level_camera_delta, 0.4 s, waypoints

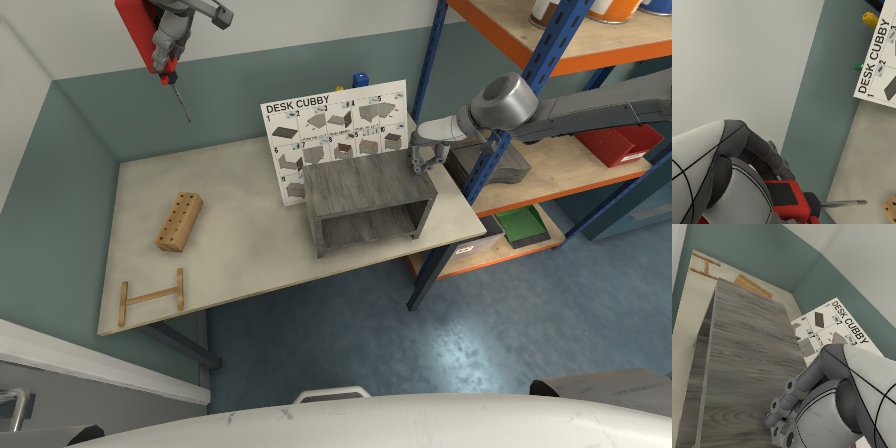R 207 551 536, -1 100 1, -93 -2 36, 0, tips 18 47 130, 27 52 135, 7 51 134, -11 55 132. L -289 279 530, -55 83 -4, 1 -5 -100, 36, tips 14 -24 134, 25 -76 136, 7 -76 135, -9 -74 132. Base. Head -5 56. Camera 1574, 0 83 56, 100 0 0

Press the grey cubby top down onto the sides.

R504524497499500499500t505523487i496487493m499494496 L501499501500500500485t516449475i497532488m500513496r500508498 B500500500
